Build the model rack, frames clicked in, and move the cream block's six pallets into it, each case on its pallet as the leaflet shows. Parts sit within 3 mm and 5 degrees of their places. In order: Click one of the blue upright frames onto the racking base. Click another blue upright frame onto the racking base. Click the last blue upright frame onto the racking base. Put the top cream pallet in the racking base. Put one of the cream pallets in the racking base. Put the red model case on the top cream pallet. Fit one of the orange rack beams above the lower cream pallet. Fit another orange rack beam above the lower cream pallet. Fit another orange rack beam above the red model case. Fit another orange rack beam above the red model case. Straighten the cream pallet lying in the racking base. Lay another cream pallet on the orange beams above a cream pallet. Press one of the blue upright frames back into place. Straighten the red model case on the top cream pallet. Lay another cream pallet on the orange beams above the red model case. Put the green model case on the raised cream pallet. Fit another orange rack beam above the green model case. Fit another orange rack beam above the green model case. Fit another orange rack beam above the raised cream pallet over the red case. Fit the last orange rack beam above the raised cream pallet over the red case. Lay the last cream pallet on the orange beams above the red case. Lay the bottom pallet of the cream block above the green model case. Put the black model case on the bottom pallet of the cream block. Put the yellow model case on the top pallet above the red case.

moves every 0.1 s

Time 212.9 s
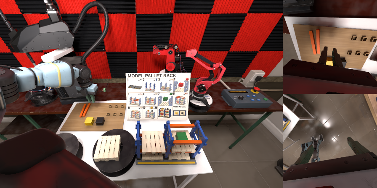C540 R619576237500600501590500456110e632545164 L417631382497600498599503487017e392550314 E527540

L461518522500488500500
L472521516501491500500
L483523510501495501500
L493520505
L498515502500499500500
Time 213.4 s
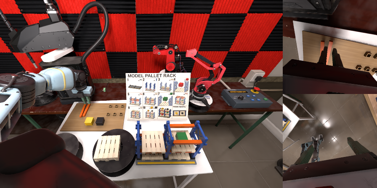C540 R619576237500600501590500456110e632545164 L406642388497600498600503499017e399558318 E527540

L499508501
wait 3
L500500500
hold
hold
L500507500501500500500e502500501
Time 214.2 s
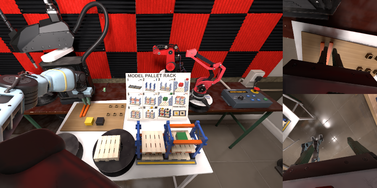C540 R619576237500600501590500456110e632545164 L406644389498600498600502499017e400559318 E527540

L501513501502500499500
L501513501
L500510500
L499505500
hold
